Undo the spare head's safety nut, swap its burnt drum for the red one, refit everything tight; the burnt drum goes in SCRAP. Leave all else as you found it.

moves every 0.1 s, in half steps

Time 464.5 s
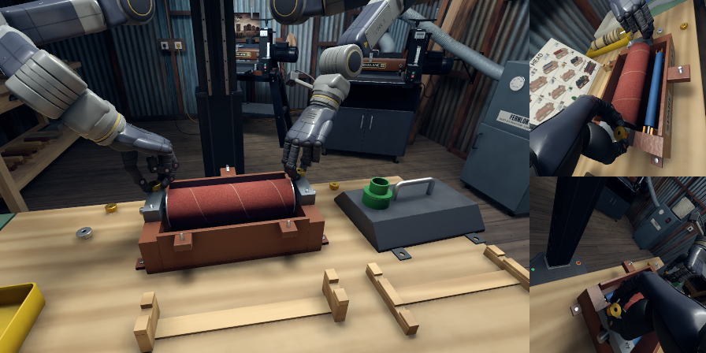C529 R445570368501600501572499569018t514530624i524563625m506562625r490541557l478541552e370507393 L519571383500600501565499576019t515469624i523436625m507435625r491459557l478459552e587477443

R497498503500534500500 L501498502498532501500t500490497i499506498r499499499
R498498505500532500500 L501498502498532501500t500491497
R498498505500530500500r499501499 L499498503500532500500t499489497r499499499
R498498505500530500500e480500520 L499498503500534500500t499488496i499507498m499506498r500498499
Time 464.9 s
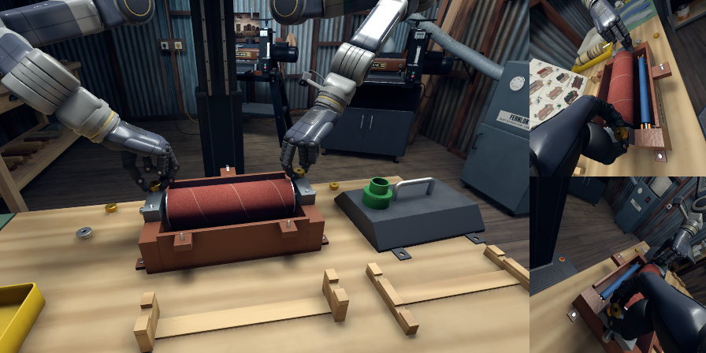C529 R445570368501600501587499549017t514530624i524563625m506562625r490542556l478542551e364508398 L519571383500600501581499559019t516470624i523436625m507436625r490458556l478458551e588481445

R498498505500532500500 L499498503500534500500t499491498i499505499m499504499
R498500505500536500500 L499498503500536500500
R498500505501558502500e467490534 L500498500500560500500t499490497i499506498e492552482
R498500505499584503500 L500498500500586500500t499491497
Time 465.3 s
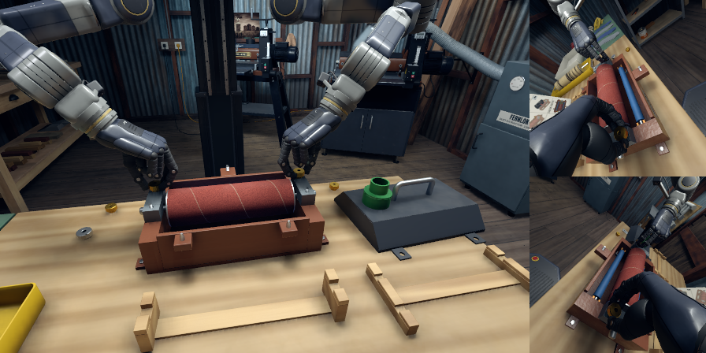C529 R445570368500600501599500512017t514530624i524563625m506562625r490542556l478542551e358507405 L519571383500600501597499523019t516469624i523436625m506436625r490457556l478458551e589492445

R497500503498586501500e463468539 L498498501498588501500t499490497m500505498e472538442
R498500505500576500500 L498498501498576501500t499488497i499507498m500506498
R499500507500568500500e485490520 L498498501500570500500t500486496i499508498e468506438
R500500509500566500500e491550535 L498498501499570498500
